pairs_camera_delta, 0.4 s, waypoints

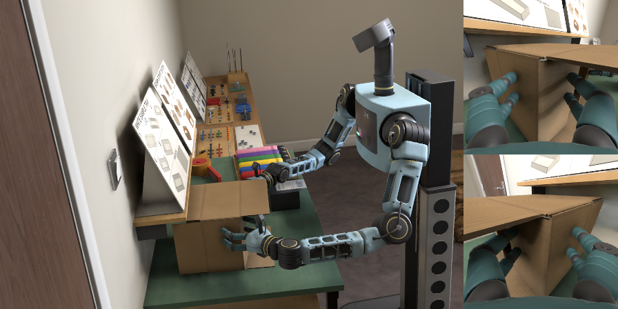R 18 153 1848, -69 39 -62, -71 -19 68, 81, tips 19 -43 131, 19 55 130, -19 51 130, -19 -41 131. L 13 235 1644, -68 -20 71, 73 -32 61, 75, tips 19 47 131, 19 -44 132, -19 -45 131, -19 48 131. Base. Camera 1756, -11 -92 -37

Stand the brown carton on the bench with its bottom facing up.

R: position x=+49 y=-10 z=-6 rotation rx=-0.3 ry=-3.4 rz=-1.5 grip=-13 thumb thumb_x=+0 thumb_y=-2 thumb_z=+0 index index_x=+0 index_y=-6 index_z=+1 middle middle_x=+0 middle_y=-5 middle_z=+1 ring ring_x=+0 ring_y=-3 ring_z=+0 | L: position x=+63 y=-15 z=+1 rotation rx=-0.2 ry=-3.0 rz=-1.2 grip=-15 thumb thumb_x=+0 thumb_y=-2 thumb_z=+0 index index_x=+0 index_y=+8 index_z=+0 middle middle_x=+0 middle_y=+13 middle_z=+0 ring ring_x=+0 ring_y=-4 ring_z=+0 | base forward=+0 left=+0 turn_left=+0.0
